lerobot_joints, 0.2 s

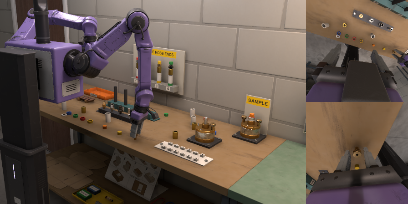R joints 156 36 -41 137 -8 -13 -133, 237 -389 34, -2 21 -98, -99 -11 0, 41. L joints 129 21 78 110 95 98 -127, 359 -4 307, 0 0 -100, 0 -100 0, 94. Torso joints 779. Base. Camera -957 -1215 646, 81 50 -30, 53 -85 2
{"right_j1.pos": 156.3, "right_j2.pos": 36.5, "right_j3.pos": -40.7, "right_j4.pos": 137.0, "right_j5.pos": -7.8, "right_j6.pos": -13.3, "right_j7.pos": -132.8, "right_grip.pos": 43, "left_j1.pos": 128.8, "left_j2.pos": 21.2, "left_j3.pos": 78.4, "left_j4.pos": 110.2, "left_j5.pos": 95.1, "left_j6.pos": 98.4, "left_j7.pos": -127.4, "left_grip.pos": 100, "t1.pos": 779.1, "forward.pos": 0.0, "left.pos": 0.0, "turn_left.pos": 0.0}

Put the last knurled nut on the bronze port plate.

{"right_j1.pos": 156.4, "right_j2.pos": 36.4, "right_j3.pos": -40.7, "right_j4.pos": 137.0, "right_j5.pos": -7.8, "right_j6.pos": -13.5, "right_j7.pos": -132.7, "right_grip.pos": 0, "left_j1.pos": 128.8, "left_j2.pos": 21.2, "left_j3.pos": 78.4, "left_j4.pos": 110.2, "left_j5.pos": 95.1, "left_j6.pos": 98.4, "left_j7.pos": -127.4, "left_grip.pos": 100, "t1.pos": 779.1, "forward.pos": 0.1, "left.pos": 0.0, "turn_left.pos": 0.0}
